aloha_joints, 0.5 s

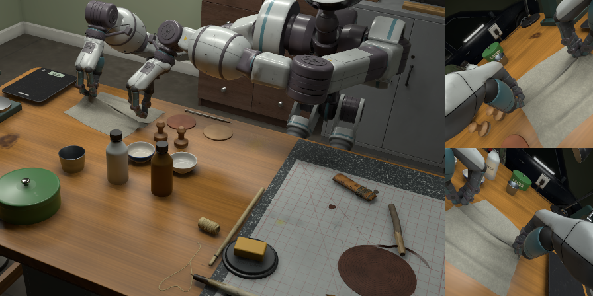R joints 28 65 40 109 73 -90 -1, 576 -645 970, 1 0 -100, 100 6 1, 0, tips 20 54 153, 31 63 155, 5 63 155. L joints 131 -15 -87 85 60 -87 83, 605 -441 968, 0 0 -100, -96 30 0, 0, tips 20 -51 153, 30 -66 155, 6 -64 154. Torso joints 313. Camera 1947 360 1840, -78 -31 -54, -40 91 6
[2.294, -0.259, -1.523, 1.483, 1.042, -1.519, 1.455, 0.00, 0.020, -0.051, 0.153, 0.030, -0.066, 0.155, 0.006, -0.064, 0.154, 0.496, 1.126, 0.698, 1.900, 1.271, -1.565, -0.014, 0.00, 0.020, 0.054, 0.153, 0.031, 0.063, 0.155, 0.005, 0.063, 0.155, 0.313]

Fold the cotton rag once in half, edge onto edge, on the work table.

[2.281, -0.297, -1.537, 1.452, 1.027, -1.559, 1.531, 0.37, 0.021, -0.026, 0.153, 0.030, -0.089, 0.155, 0.006, -0.090, 0.154, 0.496, 1.126, 0.698, 1.900, 1.271, -1.565, -0.014, 0.00, 0.024, 0.077, 0.143, 0.029, 0.049, 0.148, 0.007, 0.055, 0.151, 0.313]
